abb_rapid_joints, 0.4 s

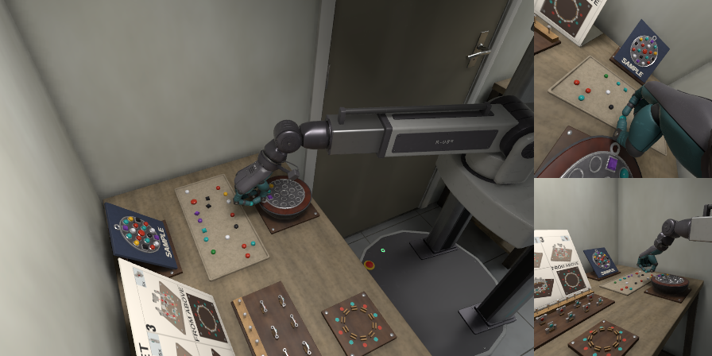R joints 13 90 109 10 -56 -18, 729 -115 70, -2 0 -100, 100 3 -2, 0, tips 18 37 104, 19 58 103, 7 34 79, -8 30 72, -17 31 64. Torso joints 592. Base. Camera 882 548 828, -21 -69 -69, -96 29 0
MoveAbsJ [13.1,90.1,108.7,10.4,-55.7,-18.3], vmax, fine, tool0;
g_MoveTo 0.0;
Set_thumb [17.7,36.5,104.1];
Set_index [19.0,57.8,103.3];
Set_middle [6.6,34.1,78.6];
Set_ring [-8.2,29.6,71.9];
Set_little [-17.2,31.3,63.7];
Set_torso [592.0];
Set_base [0.0,0.0,0.0];

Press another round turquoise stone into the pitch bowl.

MoveAbsJ [13.6,90.4,49.1,8.9,-57.3,-16.2], vmax, fine, tool0;
Set_thumb [17.7,39.0,102.2];
Set_index [19.1,55.2,102.3];
Set_middle [6.6,33.1,76.5];
Set_ring [-8.2,29.5,68.9];
Set_little [-16.2,31.3,63.2];
Set_base [-0.2,0.0,0.0];
